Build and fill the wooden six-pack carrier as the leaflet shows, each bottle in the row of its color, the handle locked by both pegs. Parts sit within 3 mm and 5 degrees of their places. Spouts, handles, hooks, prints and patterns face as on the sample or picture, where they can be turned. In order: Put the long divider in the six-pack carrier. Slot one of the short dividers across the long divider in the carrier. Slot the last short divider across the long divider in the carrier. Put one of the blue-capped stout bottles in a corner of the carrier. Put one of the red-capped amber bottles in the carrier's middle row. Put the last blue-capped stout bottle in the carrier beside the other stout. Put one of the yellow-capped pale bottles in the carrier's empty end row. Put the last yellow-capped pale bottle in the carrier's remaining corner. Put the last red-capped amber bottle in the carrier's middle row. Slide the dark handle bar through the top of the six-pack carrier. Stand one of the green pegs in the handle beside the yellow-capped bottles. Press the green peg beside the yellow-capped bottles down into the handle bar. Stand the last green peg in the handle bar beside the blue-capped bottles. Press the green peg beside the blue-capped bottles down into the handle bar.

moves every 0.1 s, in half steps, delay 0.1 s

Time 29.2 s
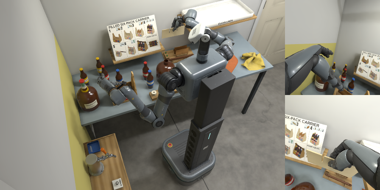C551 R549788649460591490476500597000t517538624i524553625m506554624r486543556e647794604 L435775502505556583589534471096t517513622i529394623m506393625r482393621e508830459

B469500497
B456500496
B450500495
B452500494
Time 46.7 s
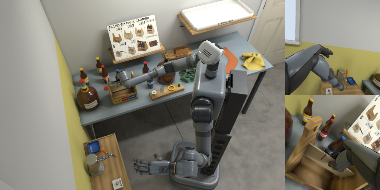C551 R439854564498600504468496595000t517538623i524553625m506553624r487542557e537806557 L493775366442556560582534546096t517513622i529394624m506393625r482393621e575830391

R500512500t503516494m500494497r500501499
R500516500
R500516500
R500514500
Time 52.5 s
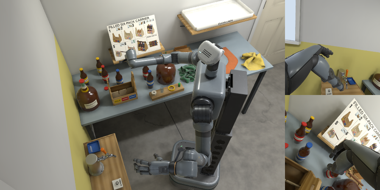C551 R460826593509599507469496595020t517528623i525565624m506565624r487540567e551801580 L493775366442556560582534546096t517513622i529394623m506393625r482393621e575830391

R574506580502502489500
R579506576502502489500e567494540
R584504570502502489500e570492537
R590504564501504489500e574492531
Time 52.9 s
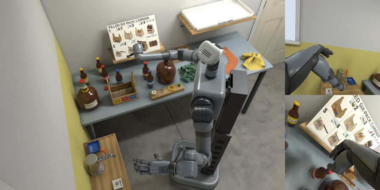C551 R478827612517598509471496596020t517528623i525565624m506565624r487540567e568801590 L493775366442556560582534546096t517513622i529394623m506393625r482393621e575830391

R596506556501504489500
R599504548502502489500
R601504541502502489500
R602504537502502489500
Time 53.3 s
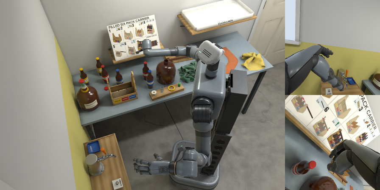C551 R500828624525596509473498596020t517528623i525565624m506565624r487540567e586799595 L493775366442556560582534546096t517513622i529394623m506393625r482393621e575830391

R604506532502504489500
R606506531501504489500e589480505
R606508531501502489500
R604516532501502489500
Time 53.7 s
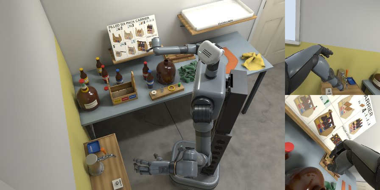C551 R523829631532594509475499597020t517528623i525565624m506565624r487540567e606796596 L493775366442556560582534546096t517513622i529394623m506393625r482393621e575830391

R600526531501502489500
R595540535501502491500
R587554538502502493500
R572568543501502496500e550498479
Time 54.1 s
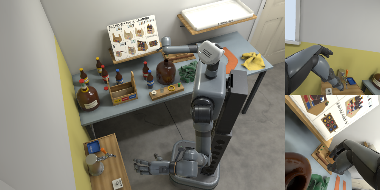C551 R544836639538592509476500597020t517528623i525565624m506565624r487540567e623795591 L493775366442556560582534546096t517513622i529394623m506393625r482393621e575830391

R556572552e531496487
R543558574
R535536594
R528514605502500499500
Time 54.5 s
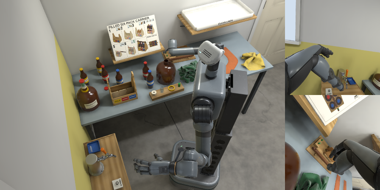C551 R555849649540591509476501597020t517528623i525565624m506565624r487540567e627795589 L493775366442556560582535546096t517513622i529394623m506393625r482393621e575830391

R525504610
R522498611e465484523
R521498609
R521496609
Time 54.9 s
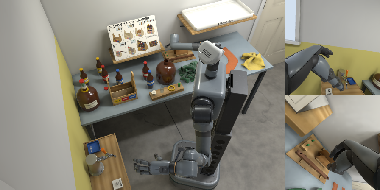C551 R562851676540591509477501597020t517528623i525565624m506565624r487540567e619792594 L493775366442556560582535546096t517513622i529394623m506393625r482393621e575830391

R522502605
R517520585
R510544560
R504562530
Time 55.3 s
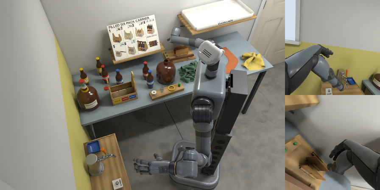C551 R566854696540591509477501597020t517528623i525565624m506565624r487540567e605794597 L493775366442556560582535546096t517513622i529394623m506393625r482393621e575830391

R499566511
R498554501
R497536499
R497518499500500500500
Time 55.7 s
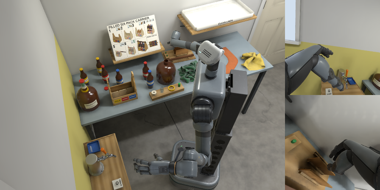C551 R566866698540591510476500597020t517528623i525565624m506565624r487540567e599799596 L493775366442556560582534546096t517513622i529394623m506393625r482393621e575830391

hold
hold
R500500500
hold
hold
